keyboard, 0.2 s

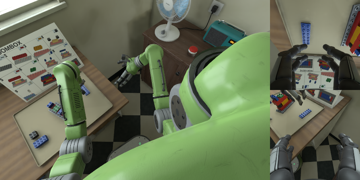R -89 622 434, -71 71 4, 6 0 100, 126, tips 18 -74 146, 18 74 147, -18 74 147, -18 -74 147. L -355 642 357, -33 91 25, -65 -3 -76, 42, tips 18 29 146, 18 -29 146, -18 -29 147, -18 28 147. Base. Camera 1534, 0 89 46, 100 0 0

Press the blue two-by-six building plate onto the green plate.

L> d10 f21 w24 e4
